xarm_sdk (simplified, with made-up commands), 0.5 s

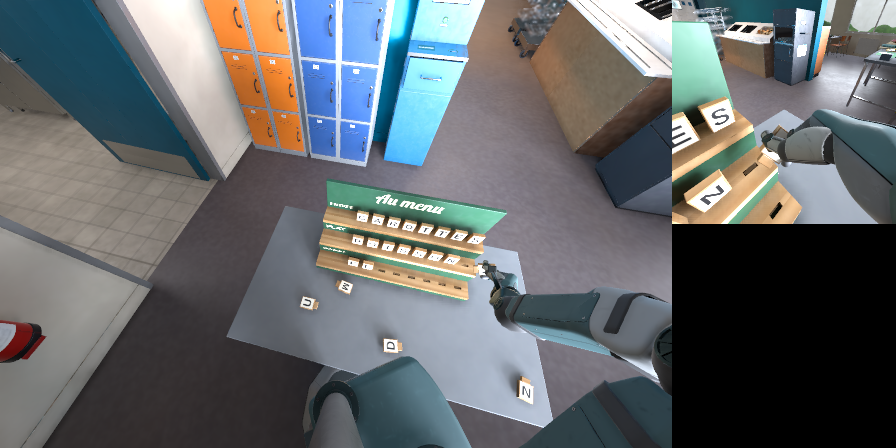R 487 311 137, 2 60 -80, 98 -17 -10, 0, tips 52 58 112, 20 42 64, 4 51 120. Base. Head 70 58. Camera -36 238 828, 18 50 -84, 94 -34 0
arm.set_servo_cartesian([487.3, 310.8, 137.3, -173.0, -36.5, 76.2])
arm.set_gripper_position(0)
arm.move_thumb(52.5, 58.3, 112.0)
arm.move_index(20.5, 42.1, 63.8)
arm.move_middle(4.2, 51.4, 119.8)
base.move(0.0, 0.0, 0.0)
head.move(69.9, 57.6)

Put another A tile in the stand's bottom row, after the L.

arm.set_servo_cartesian([417.4, 327.8, 133.3, -201.1, -22.6, 115.6])
arm.set_gripper_position(2)
arm.move_thumb(47.6, 60.7, 112.4)
arm.move_index(20.5, 42.8, 63.1)
arm.move_middle(4.7, 49.6, 118.8)
base.move(0.1, 0.0, 0.0)
head.move(69.8, 57.6)
